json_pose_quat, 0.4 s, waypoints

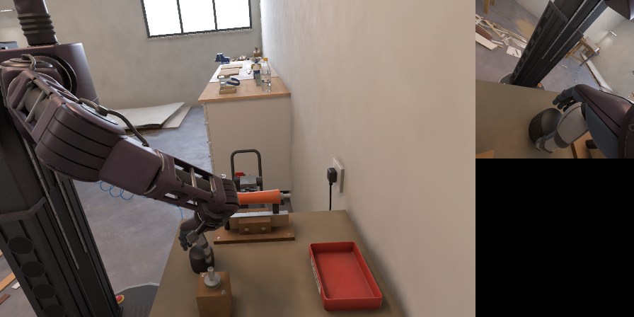R 344 -265 50, 1 0 -100, -64 77 0, 63, tips 13 1 105, 18 77 106, 3 77 106, -10 77 102, -23 77 91. Base. Camera 398 -809 524, 11 90 -41, 98 -15 -9
{"arm": {"position": [0.344, -0.265, 0.050], "rotation": [0.003, -0.342, 0.940, -0.001], "gripper": 0.063, "thumb": [0.013, 0.001, 0.105], "index": [0.018, 0.077, 0.106], "middle": [0.003, 0.077, 0.106], "ring": [-0.010, 0.077, 0.102], "little": [-0.023, 0.077, 0.091]}, "base": [0.000, 0.000, 0.000]}

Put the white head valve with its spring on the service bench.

{"arm": {"position": [0.342, -0.265, 0.139], "rotation": [0.174, -0.232, 0.954, -0.069], "gripper": 0.062, "thumb": [0.012, 0.001, 0.105], "index": [0.018, 0.078, 0.105], "little": [-0.023, 0.079, 0.090]}}
